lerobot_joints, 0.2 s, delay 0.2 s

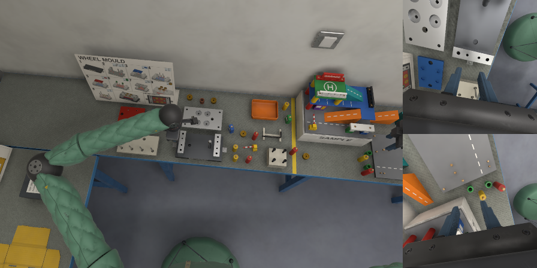R joints 93 85 -78 88 89 -105 -72, 643 -800 173, 0 0 -100, -96 28 0, 44. L joints 94 41 -83 113 -84 97 -23, 691 103 136, 0 0 -100, -99 10 0, 34. Torso joints 497. Base. Camera 280 -7 1248, 35 0 -94, 0 -100 0
{"right_j1.pos": 93.1, "right_j2.pos": 85.2, "right_j3.pos": -77.9, "right_j4.pos": 87.6, "right_j5.pos": 89.3, "right_j6.pos": -104.7, "right_j7.pos": -71.7, "right_grip.pos": 40, "left_j1.pos": 93.6, "left_j2.pos": 41.0, "left_j3.pos": -82.7, "left_j4.pos": 113.4, "left_j5.pos": -84.1, "left_j6.pos": 97.2, "left_j7.pos": -23.0, "left_grip.pos": 31, "t1.pos": 497.0, "forward.pos": 0.0, "left.pos": 0.0, "turn_left.pos": 0.0}

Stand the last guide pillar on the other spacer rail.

{"right_j1.pos": 93.1, "right_j2.pos": 85.2, "right_j3.pos": -77.9, "right_j4.pos": 87.5, "right_j5.pos": 89.3, "right_j6.pos": -104.7, "right_j7.pos": -71.8, "right_grip.pos": 40, "left_j1.pos": 93.5, "left_j2.pos": 50.0, "left_j3.pos": -82.6, "left_j4.pos": 113.3, "left_j5.pos": -84.3, "left_j6.pos": 98.1, "left_j7.pos": -32.1, "left_grip.pos": 31, "t1.pos": 496.5, "forward.pos": 0.0, "left.pos": 0.0, "turn_left.pos": 0.0}
